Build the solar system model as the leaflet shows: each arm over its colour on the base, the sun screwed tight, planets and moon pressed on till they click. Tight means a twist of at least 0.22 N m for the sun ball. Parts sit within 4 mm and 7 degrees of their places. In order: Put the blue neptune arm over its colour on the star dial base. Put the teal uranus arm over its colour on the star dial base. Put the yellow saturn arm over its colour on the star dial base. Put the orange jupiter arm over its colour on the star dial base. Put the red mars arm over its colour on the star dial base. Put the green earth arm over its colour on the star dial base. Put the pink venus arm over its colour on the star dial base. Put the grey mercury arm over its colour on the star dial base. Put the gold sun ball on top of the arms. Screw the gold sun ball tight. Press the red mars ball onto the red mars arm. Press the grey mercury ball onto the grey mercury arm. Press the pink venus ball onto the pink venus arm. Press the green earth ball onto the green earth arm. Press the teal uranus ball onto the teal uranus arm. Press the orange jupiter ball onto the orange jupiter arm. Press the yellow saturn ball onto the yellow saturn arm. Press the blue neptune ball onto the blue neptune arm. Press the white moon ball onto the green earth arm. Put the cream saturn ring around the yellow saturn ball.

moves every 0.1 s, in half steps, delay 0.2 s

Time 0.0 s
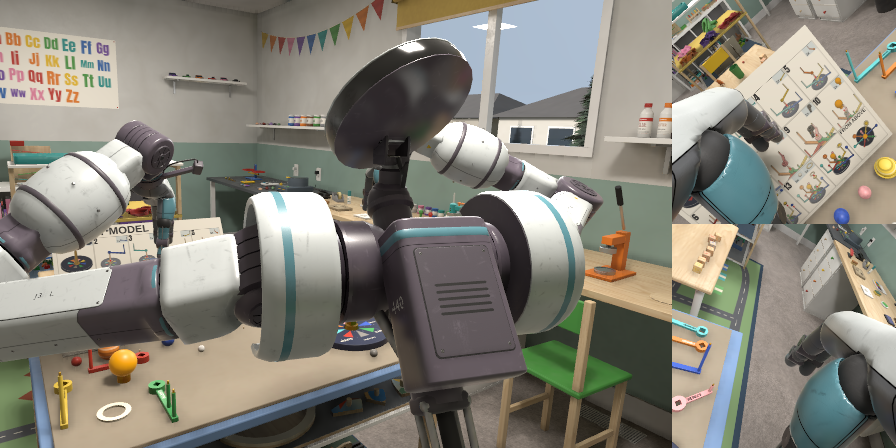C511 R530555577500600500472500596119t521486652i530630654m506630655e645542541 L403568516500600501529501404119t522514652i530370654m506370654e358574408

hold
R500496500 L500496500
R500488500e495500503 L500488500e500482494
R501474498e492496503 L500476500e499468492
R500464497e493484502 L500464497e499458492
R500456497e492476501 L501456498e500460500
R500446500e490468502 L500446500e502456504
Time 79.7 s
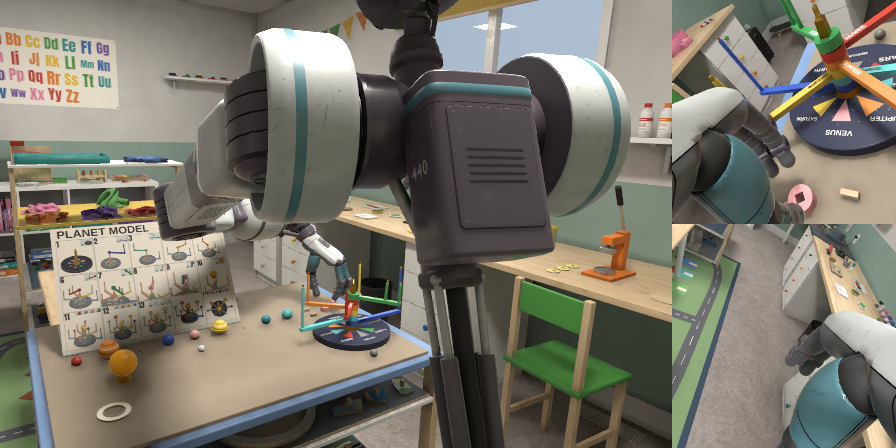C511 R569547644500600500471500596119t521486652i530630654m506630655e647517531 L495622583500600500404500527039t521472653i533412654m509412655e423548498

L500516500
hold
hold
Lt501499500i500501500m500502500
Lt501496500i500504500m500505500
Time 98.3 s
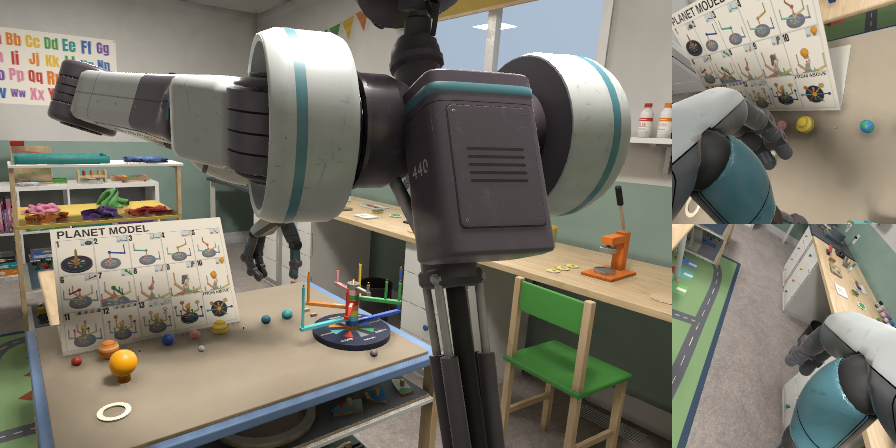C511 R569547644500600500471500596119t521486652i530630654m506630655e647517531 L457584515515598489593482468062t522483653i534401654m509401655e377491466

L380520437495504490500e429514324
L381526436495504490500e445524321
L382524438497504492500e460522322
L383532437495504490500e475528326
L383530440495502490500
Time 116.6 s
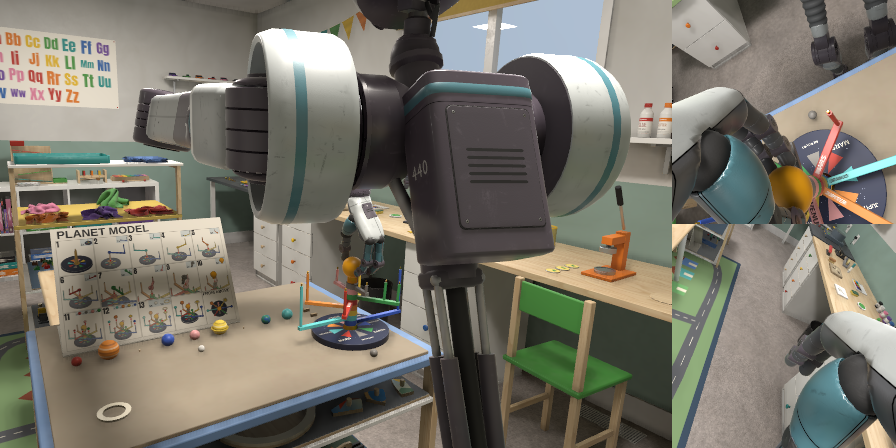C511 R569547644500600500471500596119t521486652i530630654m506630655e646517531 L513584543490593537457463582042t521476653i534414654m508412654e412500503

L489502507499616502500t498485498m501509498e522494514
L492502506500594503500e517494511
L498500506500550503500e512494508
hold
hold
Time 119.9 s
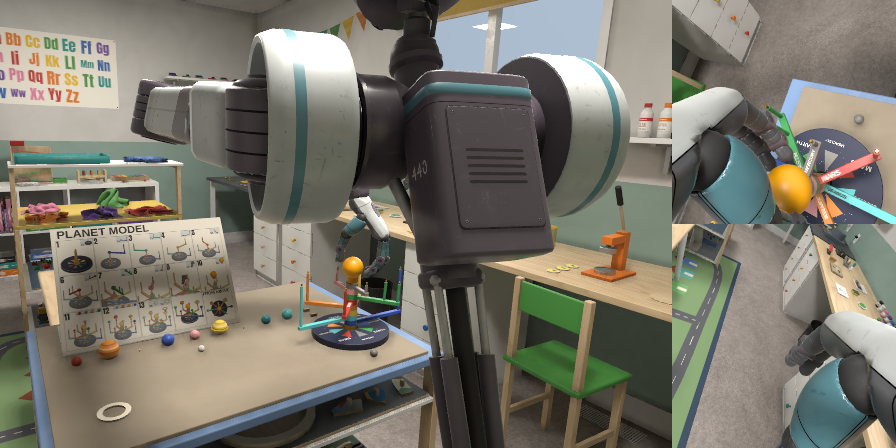C511 R569546644500600500471500596119t521486652i530630654m506630655e647516531 L514584545462592503408462491058t521481653i534403655m509403655e411495502

L497500510503404500500
L495500509503402500500
L494498510502400501500
L494500508502398501500e509498505
L491500508503396503500e510496506
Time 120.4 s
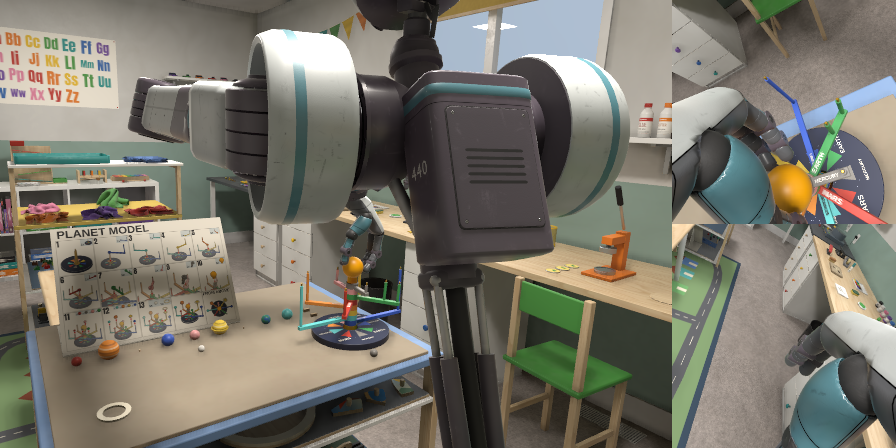C511 R569547644500600500471500596119t521486652i530630654m506630655e647517531 L514584546474592472449462423058t521481653i534403655m509403655e410495502

L488500505503392503500e512500508
L487502502502388501500e513506509
L487500500502386501500e517508511
L488500498500384503500e518510513
L490502494499384504500e520516514
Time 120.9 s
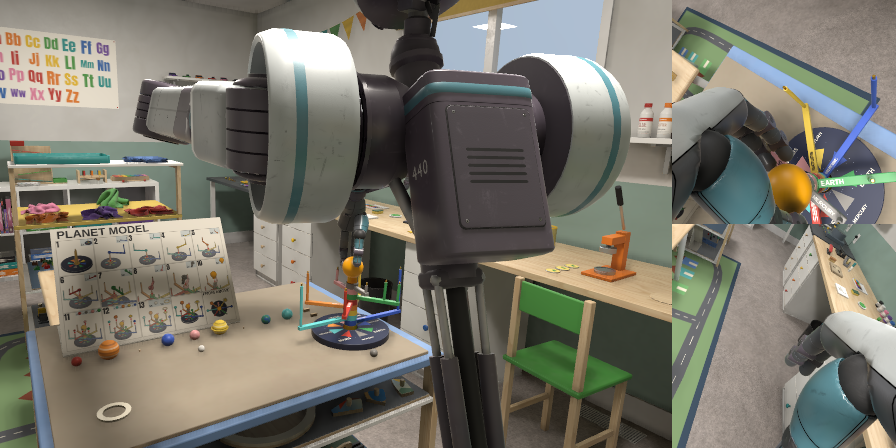C511 R569547644500600500471500596119t521486652i530630654m506630655e647517531 L513584547513592464545462419058t521481653i534403655m509403655e412496503

L491498492499386504500e519518511
L494500492499414504500t501496500i500504500m500504500e513516509
L497500497500460503500t501495500i500505500m500505500
Li500505500m500505500
L500500500499500502500t500496500i500506500m500505500
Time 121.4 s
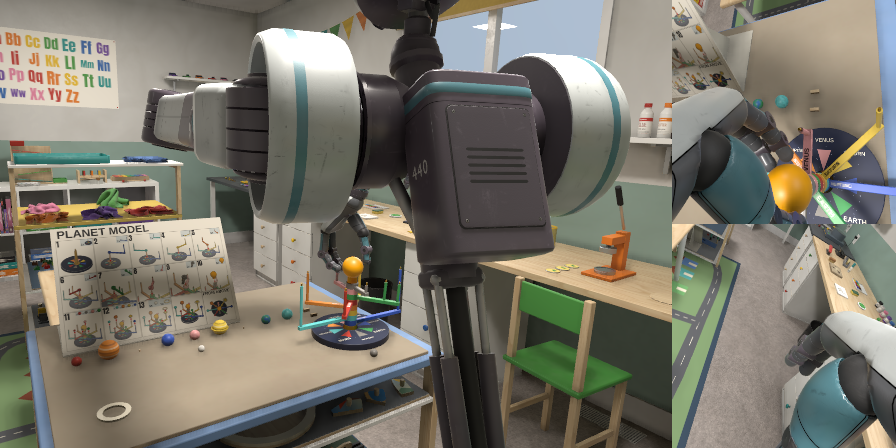C511 R569547644500600500471500596119t521486652i530630654m506630655e646517531 L512584546533592481587462468050t521478653i534407655m509407655e415500505

Lt500496500i500506500m500505500
Lt500496500i500506500m500505500
Lt500497499i500502499m500502499
Lt500490498i499504499m500504498
Lt501484497i499507498m500507497
Lt501484497
L503500503500530500500t501484497i499509498m500509498
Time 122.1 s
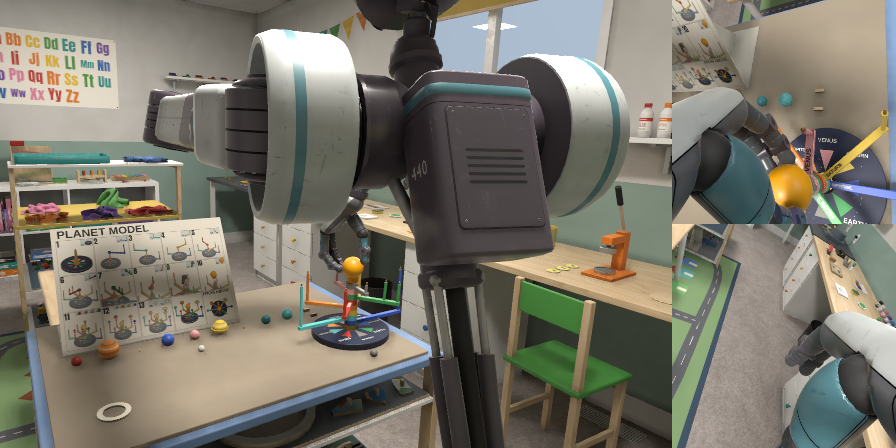C511 R569547644500600500471500596119t521486652i530630654m506630655e647517531 L512584546533592480587463469044t522475653i534411655m509410654e415500505

L508500506500574500500e491486495
L510500506500606497500e491480492
L512502505500616497500e485480490
L513502503500616497500e483486489
L514502499500614497500e483492489
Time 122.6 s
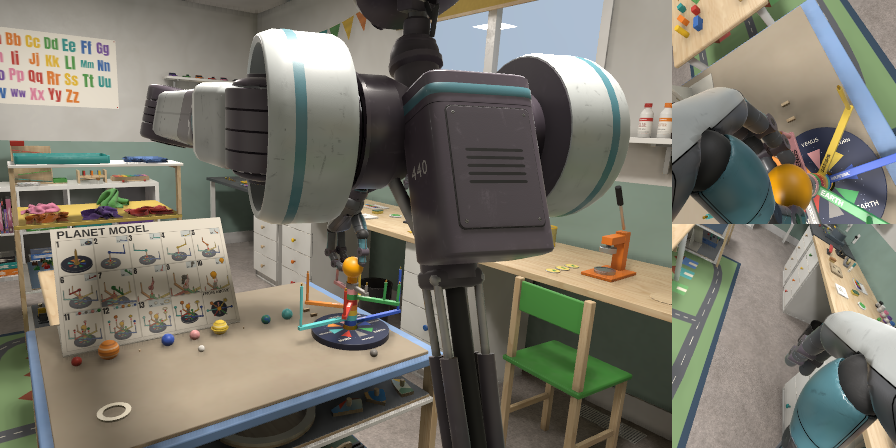C511 R569547644500600500471500596119t521486652i530630654m506630655e646517531 L513584547509592463541463417043t522474653i534412654m509411654e414496504

L513502498500612497500e483496489
L511502493500608497500e483500489
L509502492500606497500e485502490
L508502491497604497500e488500492
L506502490497600497500e495488496
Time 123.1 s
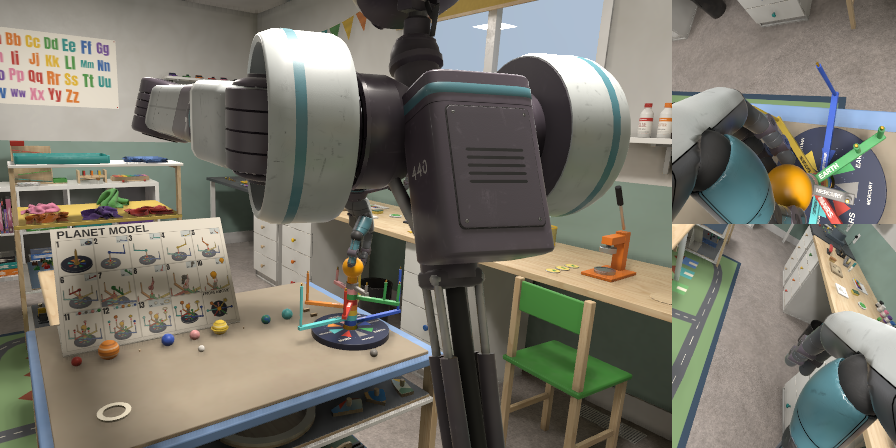C511 R569547644500600500471500596119t521486652i530630654m506630655e647516531 L514584546473593473452463421043t521475653i534412654m509411654e411494502

L503502490497598497500e497490497
L502502488497596497500e498502499
L501502490497596497500e497516500
L498500490497596500500e499518502
L496500489497596500500e505520504
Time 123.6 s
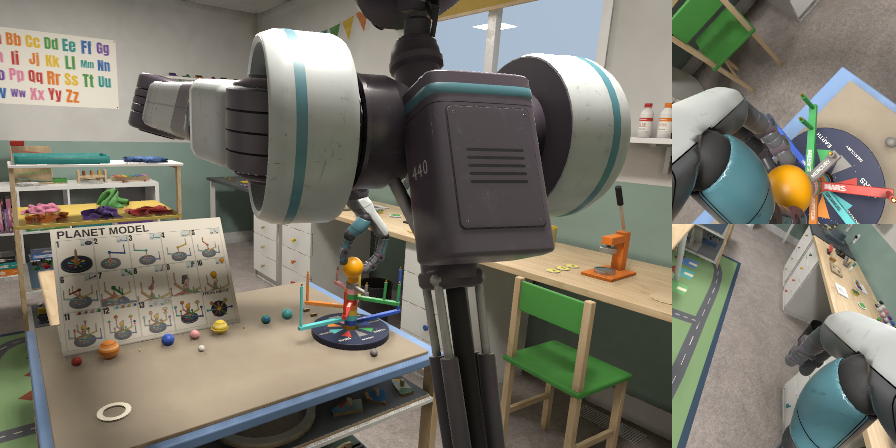C511 R569547644500600500471500596119t521486652i530630654m506630655e647517531 L515584545462593503408463488043t522475653i534412654m509411654e410494501

L495500490497598500500e506520505
L494500492497600500500e509518508
L492500494497602500500e515518510
L491500495499604502500e515512510
L490500497499608502500e517508511
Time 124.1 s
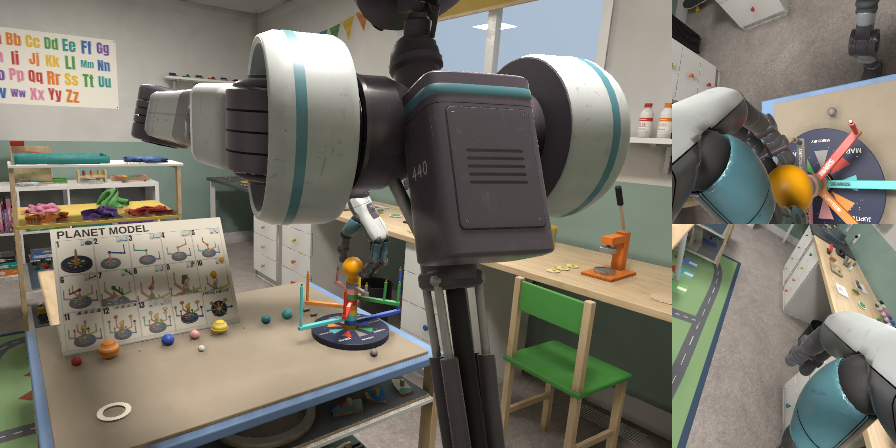C511 R569546644500600500471500596119t521486652i530630654m506630655e647517531 L514584544479592532434463565043t522475653i534412654m509411654e411499503

L488500498499614502500e522504514
L487500502499616502500e521498513
L489500504499612502500e521492513
L493500505499578502500
L497500503499534504500
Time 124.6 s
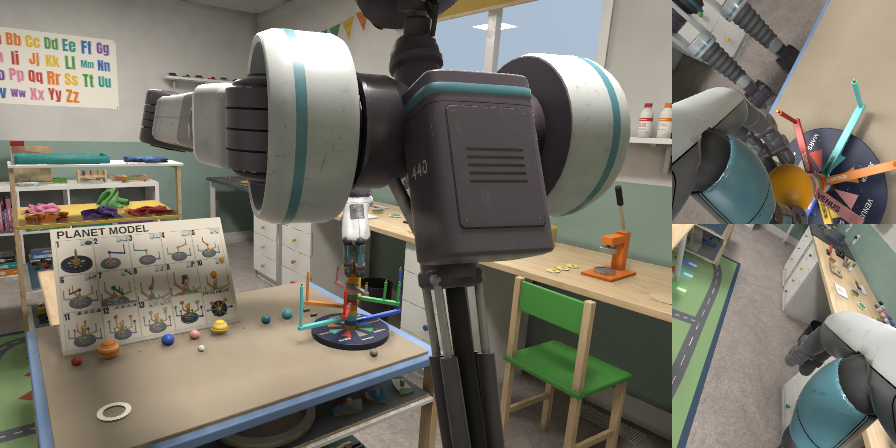C511 R569547644500600500471500596119t521486652i530630654m506630655e646517531 L512584544514592536511462592043t523475653i534412654m509411654e415499505

hold
hold
Lt499490499i499505500m500504499
Lt500498500i500501500m500501500
Lt500501500i500499500m500499500
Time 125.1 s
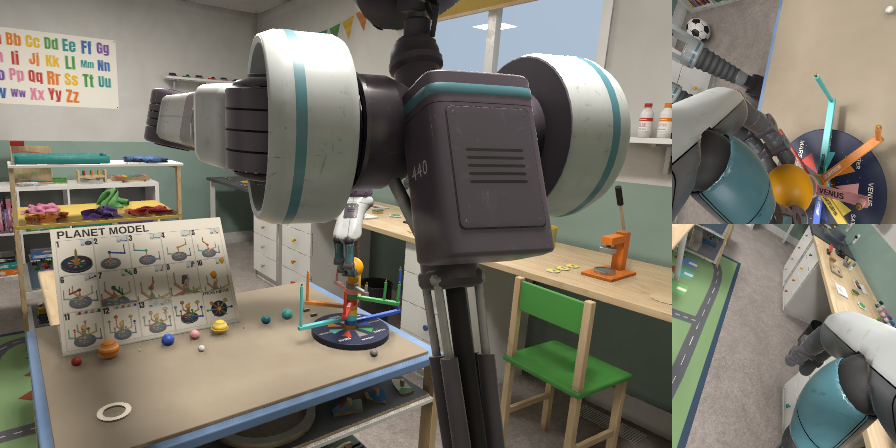C511 R569547644500600500471500596119t521486652i530630654m506630655e647517531 L512584544517593534526463589046t523476653i534410655m509410655e416499505

hold
Lt500501500i500499500m500499500
Lt500501500i500499500m500499500
Lt500504500i500496500m500496500
Lt499506500i500493500m500493500
Lt499504500
Li500497500m500497500
Lt499500500
Lm500501500
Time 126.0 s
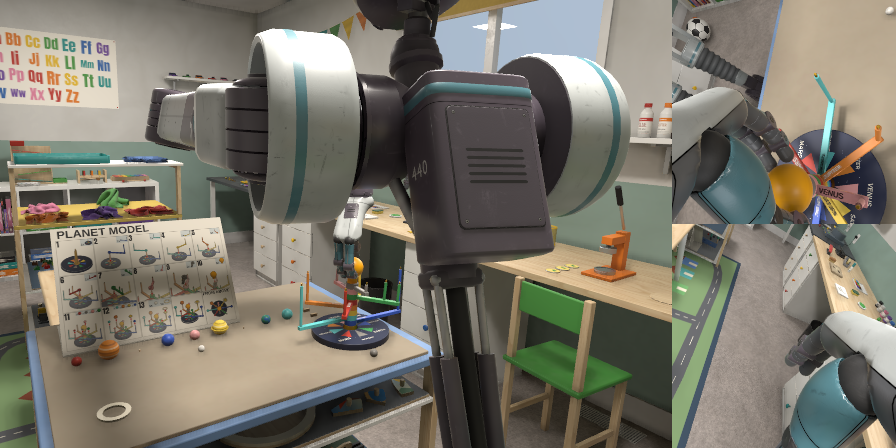C511 R569547644500600500471500596119t521486652i530630654m506630655e647517531 L512584544517593534526463589058t522481653i534403655m509403655e416499506

L503500500500482500500
L507498498500440500500e491504495
L511498496502402501500
L513500498502386501500e481500489
L513500500501386498500e483496489
L510500503501390498500e482492487
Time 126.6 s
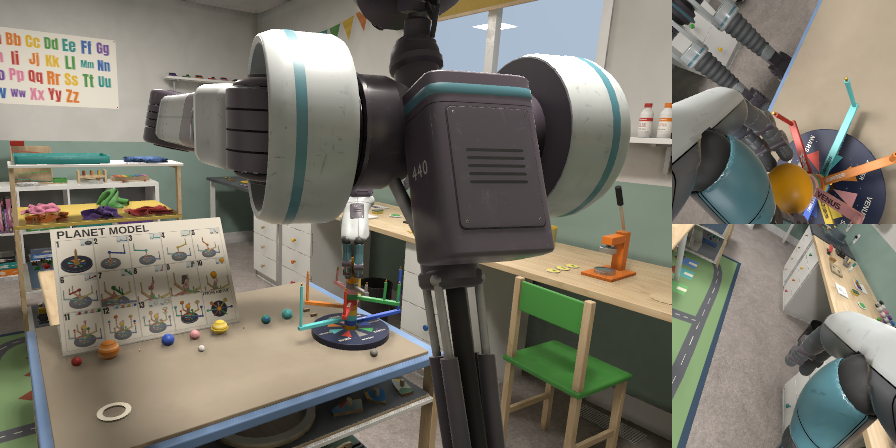C511 R569547644500600500471500596119t521486652i530630654m506630655e647517531 L513584544498592538481462591058t522481653i534403655m509403655e415500505

L509500505501392498500e483490489
L509502505501396498500e485486490
L506500508501398498500e487482491
L505498510501400498500e491480492
L505500510501402498500e492482494
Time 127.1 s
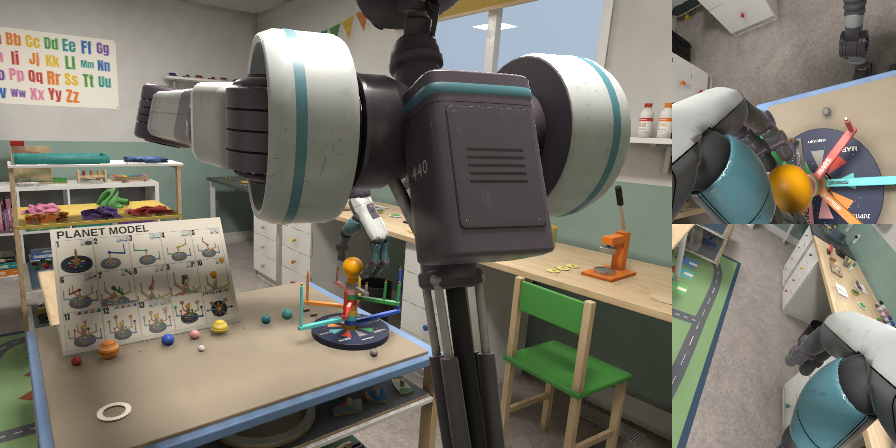C511 R569547644500600500471500596119t521486652i530630654m506630655e647517531 L514584544467592520414462534058t522481653i534403655m509403655e412496502

L502498510503404500500e494482495
L499502510503404500500e491500495
L498502512503404500500e493508496
L497500510503402500500e497504497
L495498509503400500500e500496500
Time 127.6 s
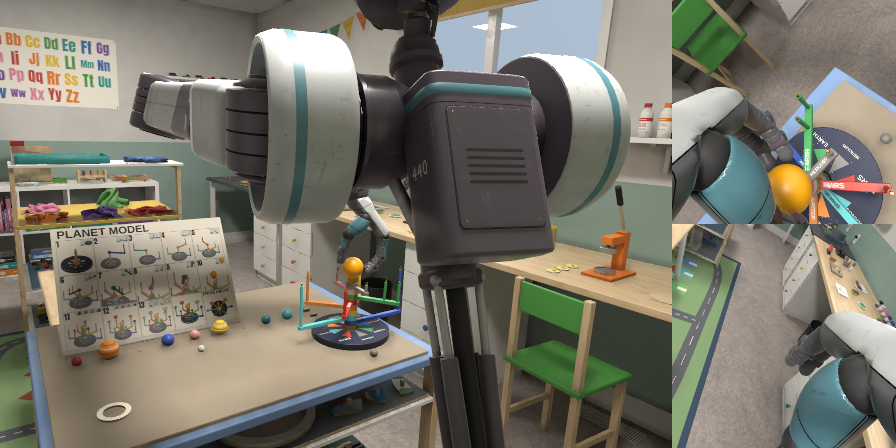C511 R569547644500600500471500596119t521486652i530630654m506630655e647517531 L514584546465592484424462448058t521481653i534403655m509403655e410494502

L494500508503398500500e503496503
L490502505502396501500e506500505
L490500505502394501500e512500508
L489500504500390503500e515504510
L487500500500386503500e517508511
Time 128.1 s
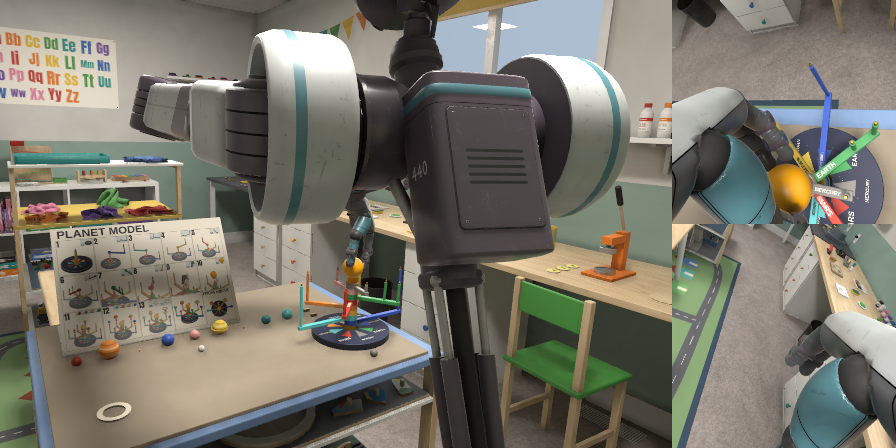C511 R569546644500600500471500596119t521486652i530630654m506630655e647517531 L514584547493592463497462407058t521481653i534403655m509403655e411494502

L488500498502384504500e518512513
L488500495502384504500e517514511
L491500492500384503500e517516511
L494500492499410504500t500496500i500504500m500504500
L497502495497456503500t500495500i500505500m500505500
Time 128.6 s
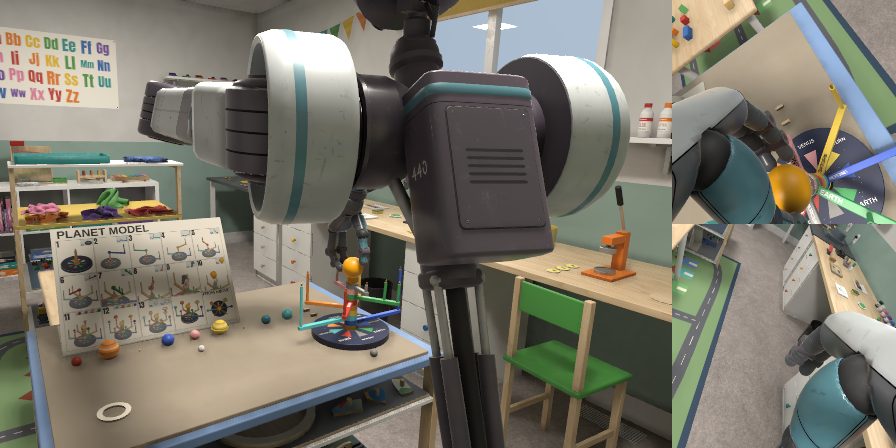C511 R569547644500600500471500596119t521486652i530630654m506630655e647517531 L512584547526592472573462443058t521481653i534403655m509403655e414497504

L500500500499488502500t500495500i500505500m500505500
L500500500t500496500i500506500m500505500
Lt500496500i500506500m500505500
Lt500496500i500506500m500501500
Lt500497499i499502499m500502499
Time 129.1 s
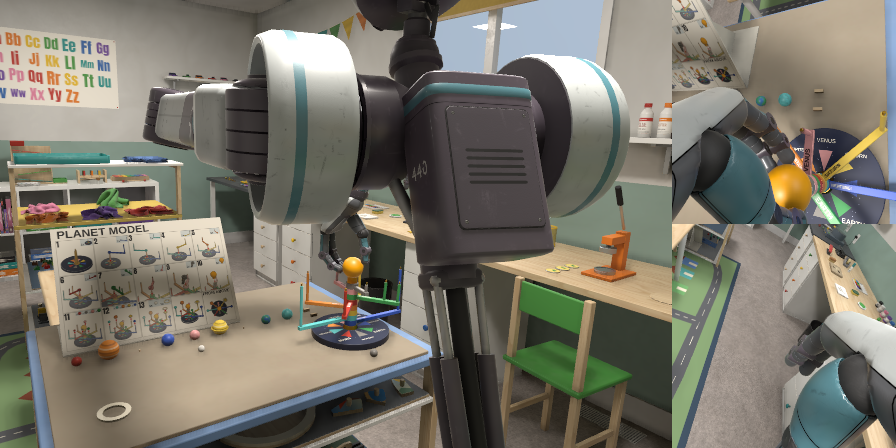C511 R569547644500600500471500596119t521486652i530630654m506630655e647517531 L512584546533592481587462469046t522476653i534410655m509409655e415499505

Lt500491498i499504499m500505498
Lt501485497i499507498m500508497
Lt501484497i499508498m500509497
L502500501500526500500t501484497i499509498
L506500505500570500500m500509498e495486496
L510500506498602499500e492480494
L512500505498614499500e485482490
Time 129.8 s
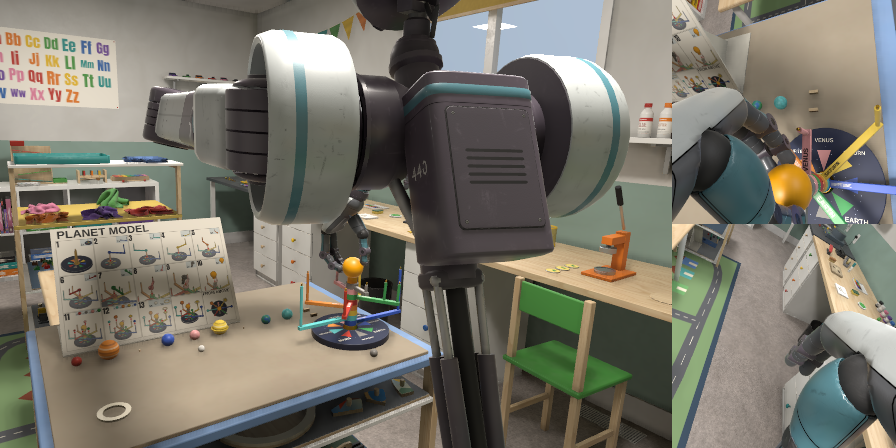C511 R569547644500600500471500596119t521486652i530630654m506630655e647517531 L512584547527593474578463450043t522474653i534411654m509410654e415497505

L513502503500616497500e483488489
L513502500500616497500e483490489
L513502498500614497500e483494489
L512502495500610497500e485500490
L509502492498606496500e485502490
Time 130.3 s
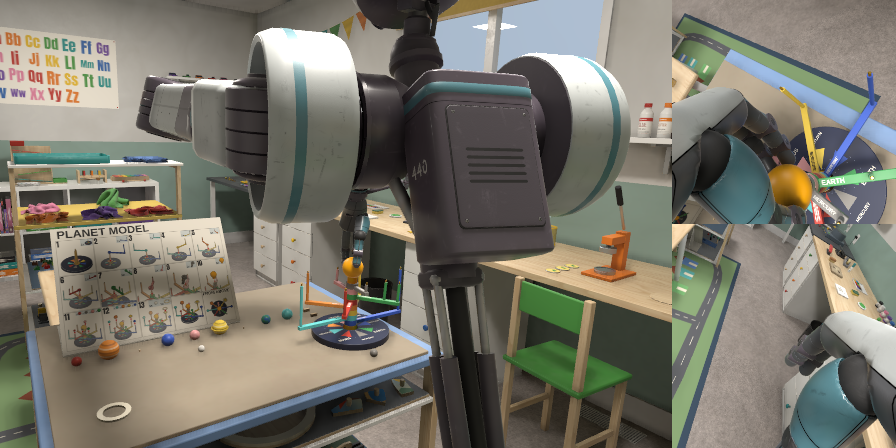C511 R569547644500600500471500596119t521486652i530630654m506630655e646517531 L514584547486592464487463408043t522474653i534412654m509411654e413493503

L508502491498602496500e487496491
L505502491497600497500e494488495
L503502490497598497500e497494497
L503502490498598499500e500506500
L501502490498596499500e497516500
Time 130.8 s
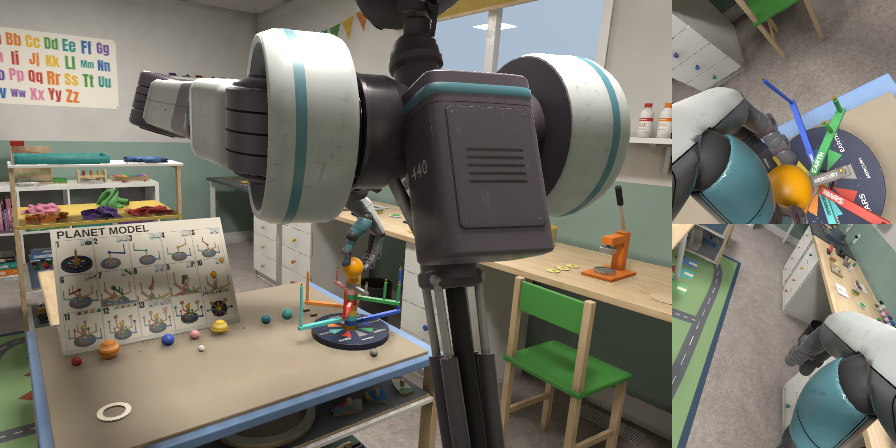C511 R569546644500600500471500596119t521486652i530630654m506630655e647516531 L515584546464592486423463448043t522475653i534412654m509411654e411491502

L498500490497596500500e499518502
L496500489496596499500e505520504
L495500490497598500500e506520505
L494500492497600500500e509520508
L492500494497602500500e515518510
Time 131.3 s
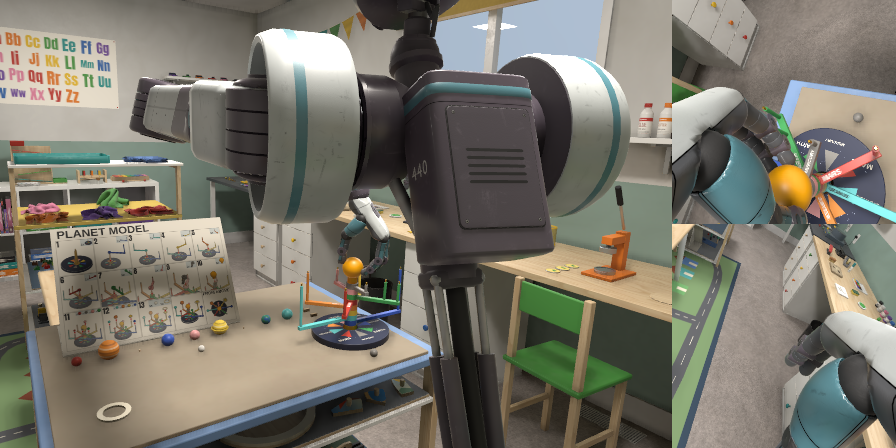C511 R569546645500600500471500596119t521486652i530630654m506630655e647517531 L514584544467592519411463527043t523475653i534412654m509411654e411496502

L491500495497604500500e515514510
L490500497499608502500e517508511
L488500498499612502500e518506513
L489500501499616502500e521500513
L489500504499614502500e521494513
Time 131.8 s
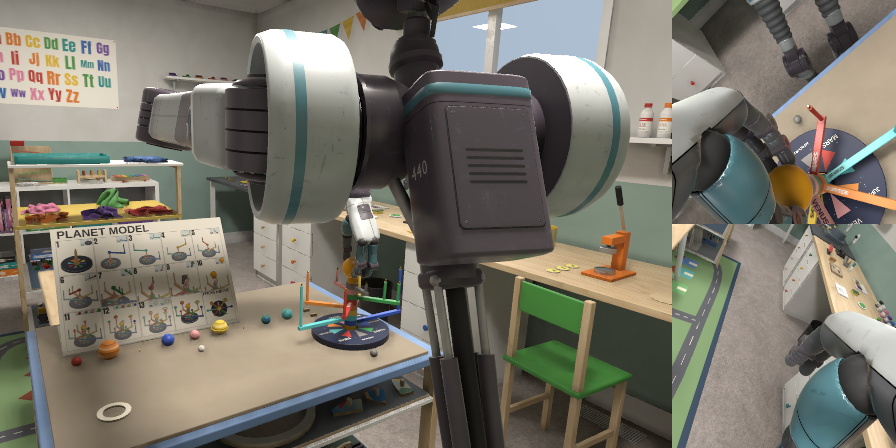C511 R569547644500600500471500596119t521486652i530630654m506630655e646517531 L513584544501592538481463591043t523475653i534412654m509411654e413499504

L493500505500582503500t499484497e518492510
L497500503500538503500
hold
hold
Lt498486497i499507499m499507498
